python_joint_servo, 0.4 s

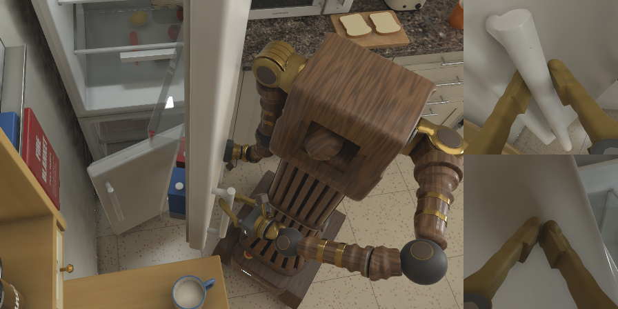R joints 4 -12 -53 34 -64 -86 -42, 74 -436 602, 47 -88 4, -40 -18 90, 0. L joints 100 14 60 100 34 -20 53, 386 -158 1027, -17 -94 -31, -98 18 0, 16. Torso joints 433. Camera 827 23 2087, -46 -20 -86, -53 84 9
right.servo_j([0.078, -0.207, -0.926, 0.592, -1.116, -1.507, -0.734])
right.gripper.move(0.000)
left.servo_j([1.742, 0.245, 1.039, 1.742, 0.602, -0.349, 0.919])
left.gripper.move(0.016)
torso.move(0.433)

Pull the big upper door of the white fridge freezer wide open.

right.servo_j([0.079, -0.208, -0.926, 0.594, -1.116, -1.506, -0.733])
left.servo_j([1.726, 0.528, 1.043, 2.086, 0.584, -0.213, 0.800])
left.gripper.move(0.014)
